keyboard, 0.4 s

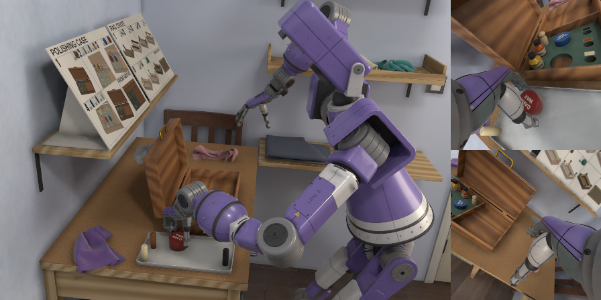R 144 594 1657, 0 100 0, -100 0 5, 96, tips 15 -12 123, 21 106 124, 4 106 125, -13 107 122. L -103 783 1140, 0 100 0, 56 0 -83, 76, tips 15 -1 124, 24 -92 125, 7 -92 125, -10 -41 66. Base. Camera 826, 2 39 92, 100 -5 0

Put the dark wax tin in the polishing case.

L> f4 x2 thumb 0 -3 0 index 0 2 0 middle 0 2 0
